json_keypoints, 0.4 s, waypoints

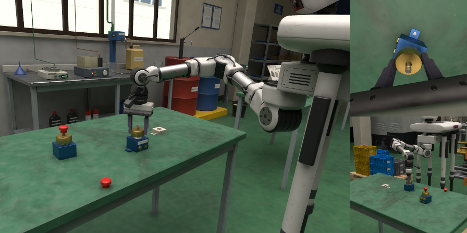R 744 126 78, 0 -1 -100, 88 48 0, 53. Base. Camera 42 879 446, 55 -79 -28, -81 -59 8
{"arm": {"points": [743.4, 126.9, 197.7, 712.0, 108.8, 77.6, 775.8, 143.5, 77.7]}, "base": [0.0, 0.0, 0.000]}

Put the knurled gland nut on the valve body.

{"arm": {"points": [742.7, 124.7, 196.7, 712.0, 121.5, 76.5, 774.3, 129.2, 76.8]}, "base": [-0.2, -0.1, 0.000]}
